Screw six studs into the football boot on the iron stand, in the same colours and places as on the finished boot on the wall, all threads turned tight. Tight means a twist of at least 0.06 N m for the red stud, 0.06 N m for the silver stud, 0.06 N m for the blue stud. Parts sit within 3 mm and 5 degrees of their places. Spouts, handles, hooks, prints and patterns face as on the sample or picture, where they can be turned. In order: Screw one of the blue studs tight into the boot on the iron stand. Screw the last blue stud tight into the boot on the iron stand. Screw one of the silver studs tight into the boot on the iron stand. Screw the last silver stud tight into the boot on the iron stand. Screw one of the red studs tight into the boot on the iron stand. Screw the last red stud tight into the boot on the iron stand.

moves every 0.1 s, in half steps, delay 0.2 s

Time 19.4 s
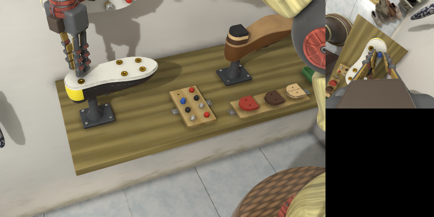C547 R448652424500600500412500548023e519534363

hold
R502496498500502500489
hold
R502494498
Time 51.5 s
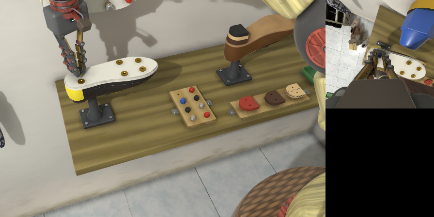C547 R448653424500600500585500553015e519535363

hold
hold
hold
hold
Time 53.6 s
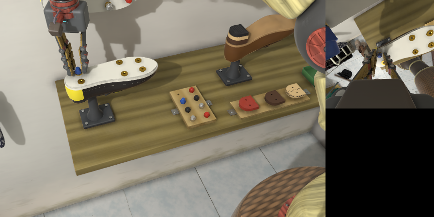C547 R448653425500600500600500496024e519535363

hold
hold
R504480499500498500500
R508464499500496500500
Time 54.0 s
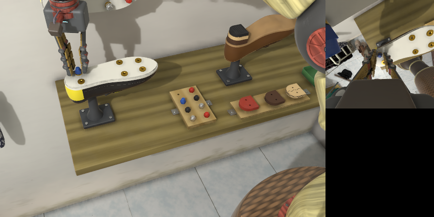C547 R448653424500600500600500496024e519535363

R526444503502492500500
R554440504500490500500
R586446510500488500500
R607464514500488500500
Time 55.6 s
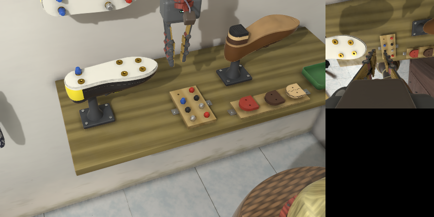C547 R518656434499600500596501529024e554519362

R508602499502492498500
R502588498
R500566498
R500548498
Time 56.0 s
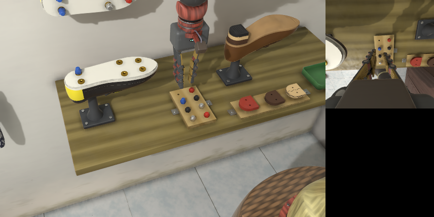C547 R522675435500600500594500534024e552527369

R500526500
R500514498
hold
hold
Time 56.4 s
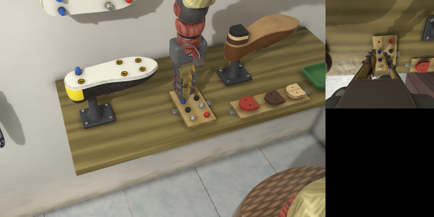C547 R521684435500600500594500534024e550533375

hold
R502510498
R502524500500502500500
R502532498
R502528498
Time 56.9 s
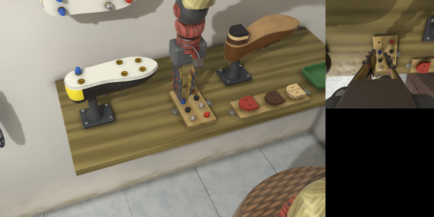C547 R521686435500600500594500534024e549535376

R502520498
R502510498
R502502498
hold
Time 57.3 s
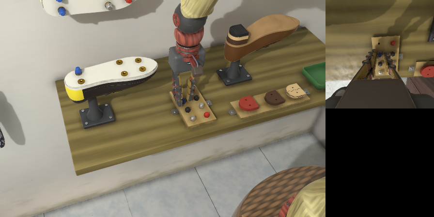C547 R521692435500600500594500533024e548538378

hold
R500498500500500502486
hold
hold
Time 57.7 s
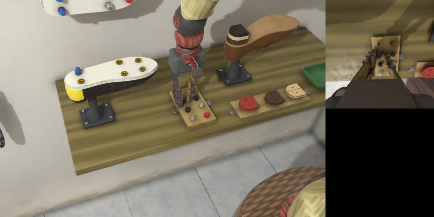C547 R521692435500600500594500533024e548538379

hold
hold
R502496498
hold
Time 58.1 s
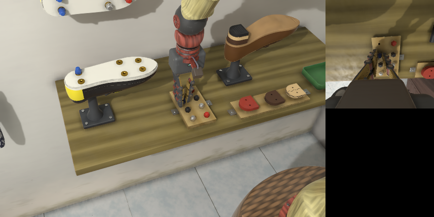C547 R521692435499600500594501533015e548538379

R502496498500500500494
R502496498500500500504
hold
hold
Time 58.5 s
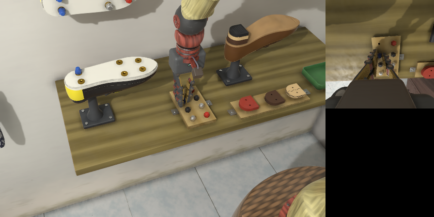C547 R521692435499600500594501533014e548538379

hold
hold
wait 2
R502482498
R502464498500498500500
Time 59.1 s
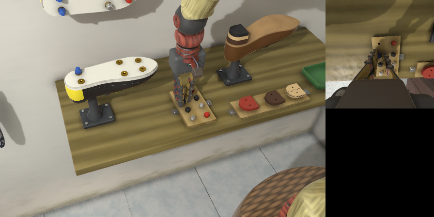C547 R521692435499600500594501533014e548538379

R502434500500486500500
R503414496500468500500
R496392497500444500500
R489384496500426498500
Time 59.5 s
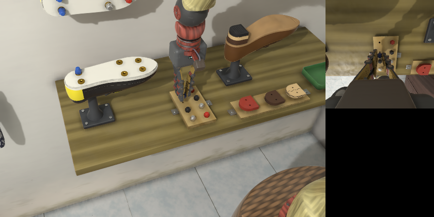C547 R521684435499600500592500539014e549534375

R475384493500412498500
R459390488498404498500
R442398483498402500500
R428406481500402500500
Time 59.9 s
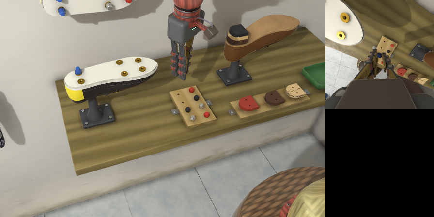C547 R518661434500600501559500581014e553522365

R417420476500402500500
R407434473498400500500
R398448471498402500500
R394462470500402502500
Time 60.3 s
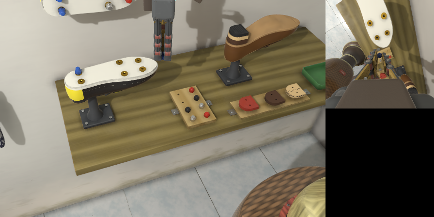C547 R500642429500600500485500599014e549516356

R392472470500402502500
R392482468500402502500
R390494467500402502500
R392506470500404502500
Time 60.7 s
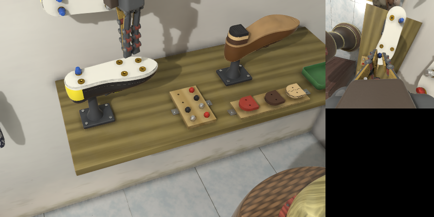C547 R477637423501600500425501566014e539518354

R405516474500414502500
R421522477500426502500
R444526482499446504500
R466524488501464504500
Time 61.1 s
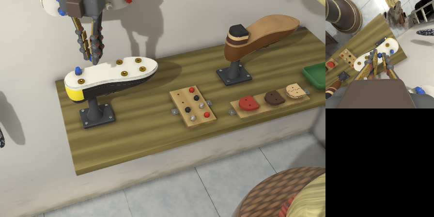C547 R459639418502600499401502516014e530523355

R485516493502482502500
R494508497
R500504498
R502502500
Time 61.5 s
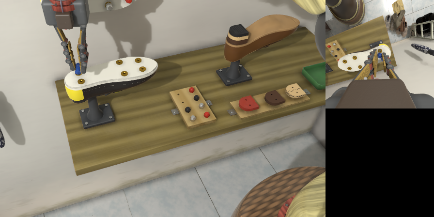C547 R451644416501600500400501493014e524527356

hold
hold
hold
R504510499
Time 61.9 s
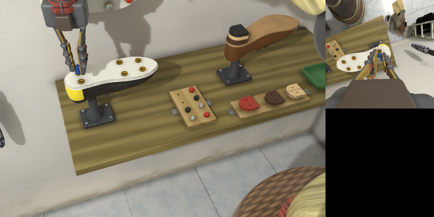C547 R451645416501600500400501494014e524527356

R504524499
R504532499
R502526500
R502518498
R502512498
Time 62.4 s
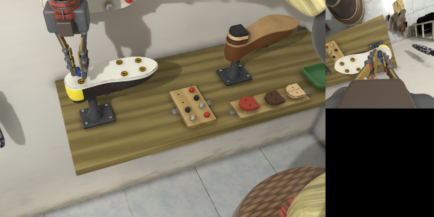C547 R451650416501600500400501494014e522530357

R502504498
R504502499
hold
hold
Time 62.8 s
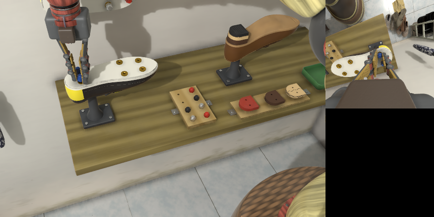C547 R451653416501600500400501494014e522530358

R502498500500534502500
R502498500500570502500
R502498500498598500500
R502500500498610500500
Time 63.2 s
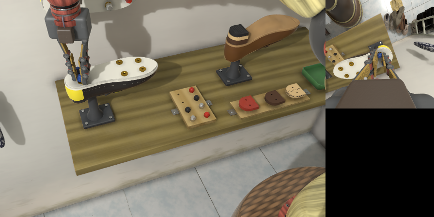C547 R451653416500600500400500509014e522530358

R502500500500618500500
R502500500500620500500
R502500500500620502500
R502500500500618502500
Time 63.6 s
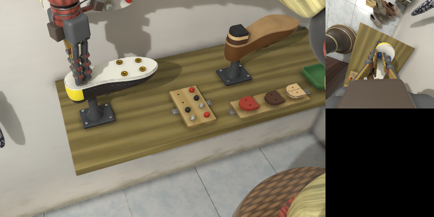C547 R451653416500600500435501576014e522531358

R502500500500618500500
R502500500500620500500
R502500500500620502500
R502500500500620502500
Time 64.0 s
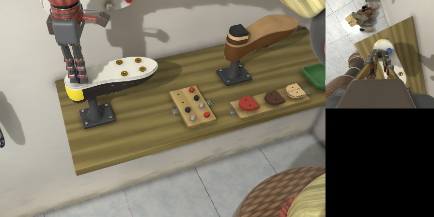C547 R451653416500600500512500599014e522531358

R502498500500618502500
R502498500500616502500
R502498500500608502500
R502498500500592502500
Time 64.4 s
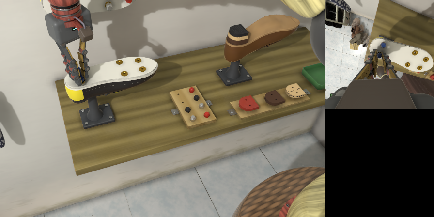C547 R451653416500600500582500558014e522531358

R502498500500556502500
hold
hold
hold
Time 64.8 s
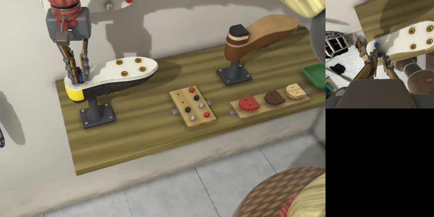C547 R451653416500600500600500509014e522530358

R502496498500500500500
hold
hold
hold
hold
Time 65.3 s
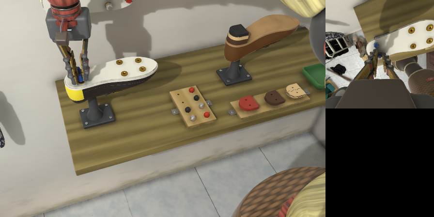C547 R451653416500600500600500509014e522530358

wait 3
R502496498500500500510
R502496498500500500508
hold
hold
R504496499
hold
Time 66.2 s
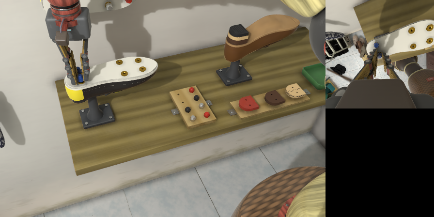C547 R451653416500600500600500509019e522530358

R504496499500492500500
R502498498500458500500
R502498498502424500500
R502498500502398502500
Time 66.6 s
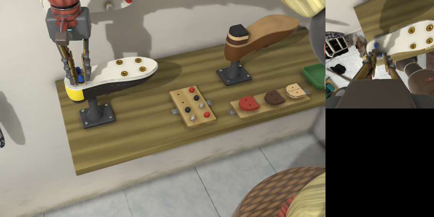C547 R451653416500600500599500513022e522530358

R502496498500388500500
R504496499500382500500
R502496498500382500500
R502494500502382500500
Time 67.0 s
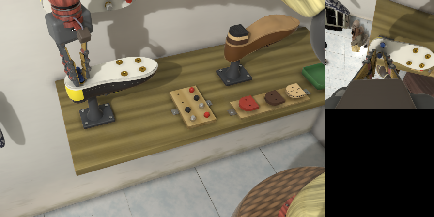C547 R451653416500600500566500575022e522530358

R502494500502382500500
R504494499502382500500
R504496499500382500500
R504496499500382500500
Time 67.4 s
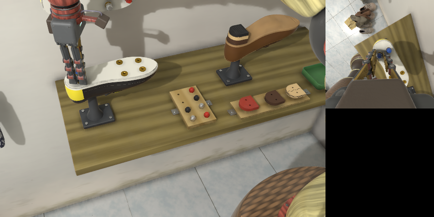C547 R451653416500600500499500600022e522530358

R502498498500382500500
R502496498502382500500
R502496498502382500500
R502494498502390500500
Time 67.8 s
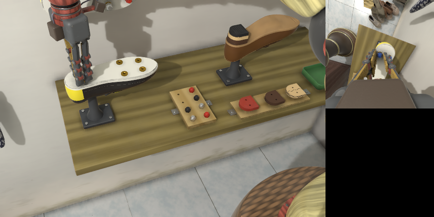C547 R451653416500600499425501566022e522531358

R502496498500408500500
R502496500500444500500
hold
hold
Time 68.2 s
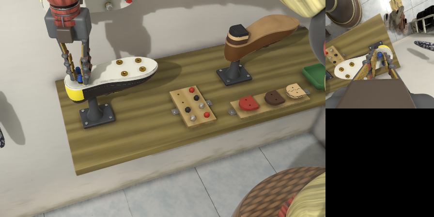C547 R451653416501600500400501497022e522530358

hold
R504496499500500502489
hold
hold
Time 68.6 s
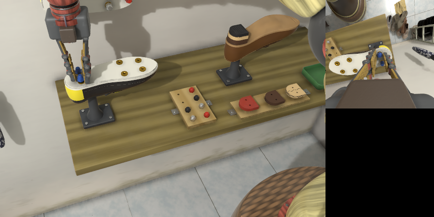C547 R451653416500600500401500487022e522531358

R502496498
hold
hold
hold
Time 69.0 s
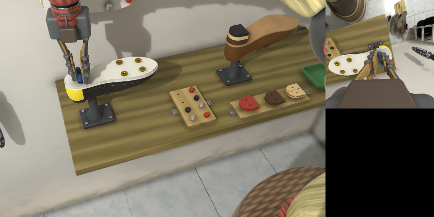C547 R451653416500600499401500487015e522530358

R502496498500500500496
R502496498500510500500
R502496498500542500500
R502496498500578500500
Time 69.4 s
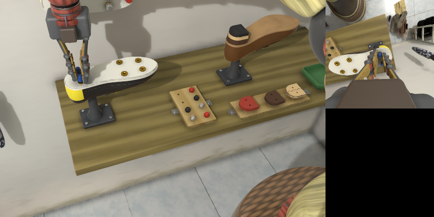C547 R451653416500600499401500487015e522531358

R502496498500602500500
R502496498500612500500
R502496498498616500500
R502496498498618502500
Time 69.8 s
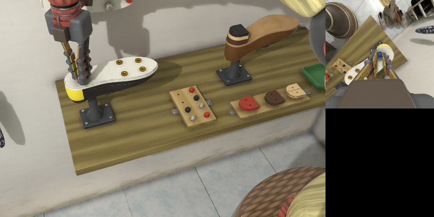C547 R451653416500600500409500542015e522530358

R502496498500618502500
R502496500500618500500
R500496500500618500500
R500496500500620502500
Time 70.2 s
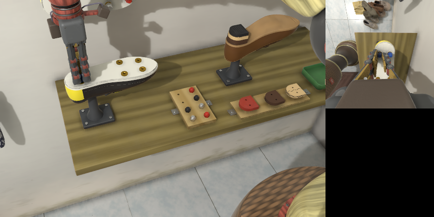C547 R452653416500600500470500595015e522530358

R500496500500618502500
R502496500500618502500
R502496500500618502500
R502496500500616502500
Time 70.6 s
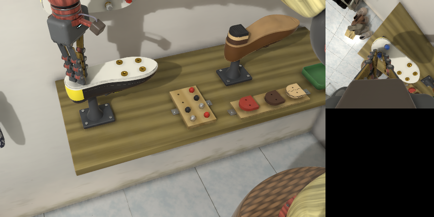C547 R452653416500600500551500586015e522530358

R502496500500610502500
R502496502500594502500
R502496502500556502500
hold
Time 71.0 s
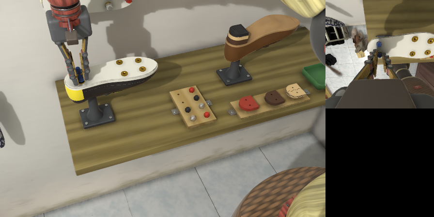C547 R451653416500600500598500517015e522530358

hold
R502496498500500500500
hold
hold
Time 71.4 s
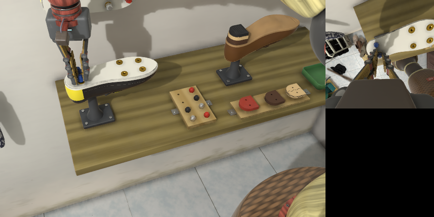C547 R451653416500600500600500508015e522530358

hold
hold
R504496499500500500510
R504496499500500500508
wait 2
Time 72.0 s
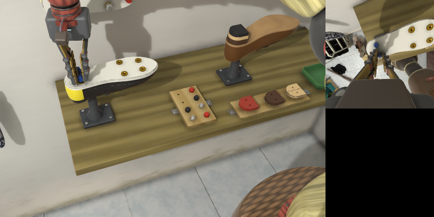C547 R451653416500600500600500508015e522530358

hold
hold
R502498500502482502500
R502498500502446502500
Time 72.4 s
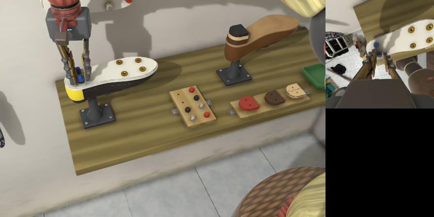C547 R452653416500600500600500508023e522530358

R502496500502414500500
R502496500502394500500
R502496500500386500500
R504496499500382500500
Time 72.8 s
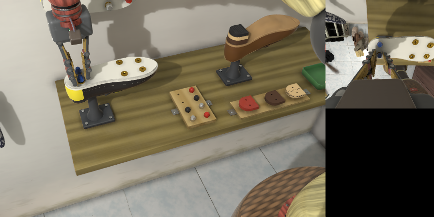C547 R451653416500600500588500548023e522530358

R504496499502382500500
R502496498502382500500
R502496498502382500500
R502496498500382500500
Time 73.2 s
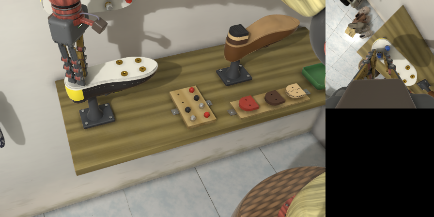C547 R451653416499600500513500599023e522530358

R504496499500382500500
R504496501502382500500
R502496500502382500500
R502496498502382500500
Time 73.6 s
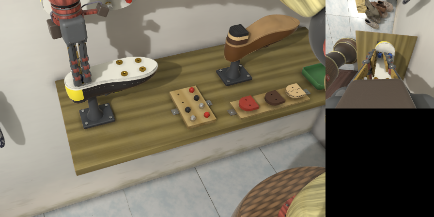C547 R451653416500600499444501583023e522531358

R502496498502384500500
R502496498502392500500
R502496498500418500500
R502496498500456500500
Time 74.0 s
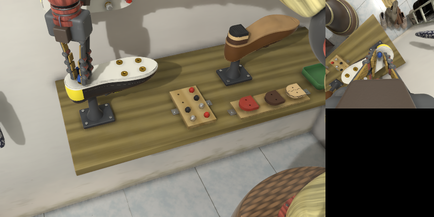C547 R451653416500600500401500515023e522531358

hold
hold
hold
R504496499500502500489
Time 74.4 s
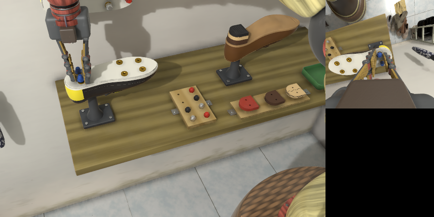C547 R451653416500600500401500487023e522531358

hold
R502496498500500500500
hold
hold
hold
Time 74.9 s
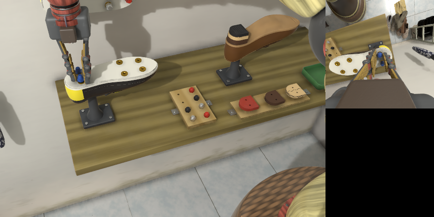C547 R451653416501600500401501487020e522531358

hold
hold
R504496499500518500496
R504496499500552502500
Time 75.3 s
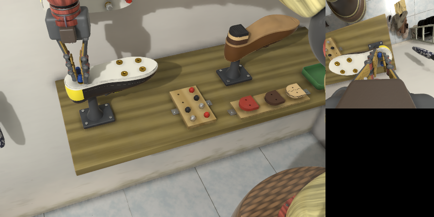C547 R451653416501600500401501487015e522531358

R502496498500586502500
R502496498500606500500
R502496498498614500500
R502496498498618500500
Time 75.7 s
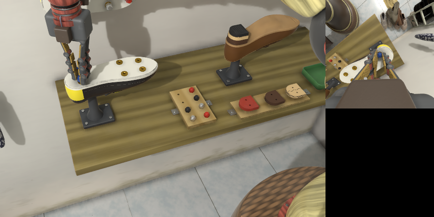C547 R451653416500600500408500539015e522530358

R502496498498618502500
R502496498500618500500
R502496498500618500500
R502496500500618500500
